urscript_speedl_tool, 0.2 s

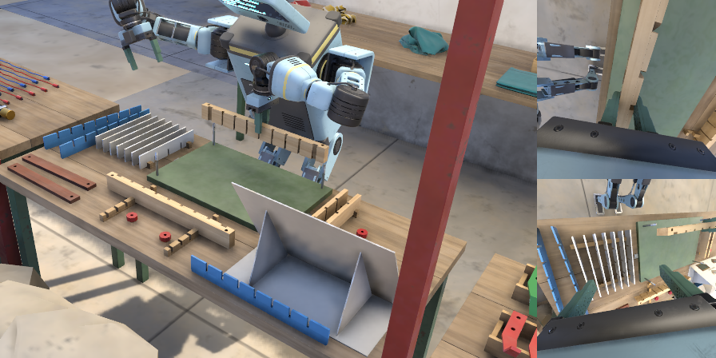R -374 691 1890, 36 90 -25, 80 -43 -42, 110. L 22 811 1679, 0 100 -1, -58 -1 -81, 24. Base. Camera 960, 3 51 86, 100 -5 0

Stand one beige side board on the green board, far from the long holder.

speedl(in_tool([0.000, 0.000, 0.000, 0.00, 0.00, 0.00]), a=5) # right
rq_move(0) # right
speedl(in_tool([0.009, -0.074, 0.042, 0.00, 0.00, 0.00]), a=5) # left
rq_move(255) # left
set_base([0.000, 0.000, 0.00])
